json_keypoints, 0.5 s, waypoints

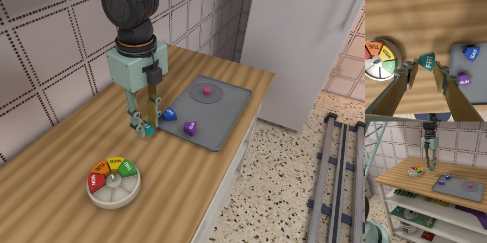R 843 45 112, 1 0 -100, -19 -98 0, 40. Camera 508 444 611, 34 -64 -69, -88 -48 1
{"arm": {"points": [841.9, 45.4, 232.0, 848.5, 74.6, 111.9, 837.2, 15.4, 112.0]}}

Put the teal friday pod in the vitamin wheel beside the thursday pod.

{"arm": {"points": [817.6, 146.2, 232.6, 837.4, 163.1, 112.7, 798.5, 130.2, 112.5]}}
